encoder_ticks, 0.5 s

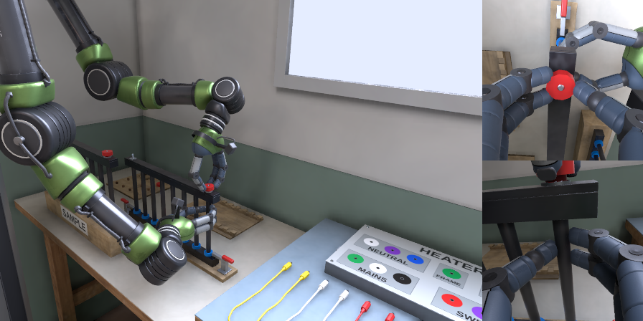R joints 21 -2 48 86 -95 -45, 449 -124 175, 82 57 0, 57 -82 0, 8, tips 0 -12 145, 12 13 146, -12 12 145. L joints -35 24 70 38 -110 71, 453 -120 251, 0 0 -100, -88 -47 0, 17, tips 0 18 144, 12 -17 146, -12 -16 146. Torso joints 836. Base. Camera 233 -933 619, 34 88 -34, 94 -34 3
2292,2024,2590,3021,972,1538,8,0,-12,145,12,13,146,-12,12,145,1647,2321,2840,2476,800,2855,17,0,18,144,12,-17,146,-12,-16,146,836,0,0,2048

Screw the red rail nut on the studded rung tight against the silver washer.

2292,2024,2588,3020,972,1537,0,0,10,133,12,-5,138,-12,-7,136,1650,2218,2994,2475,1086,3296,23,0,20,144,12,-21,146,-12,-19,146,836,0,0,2048
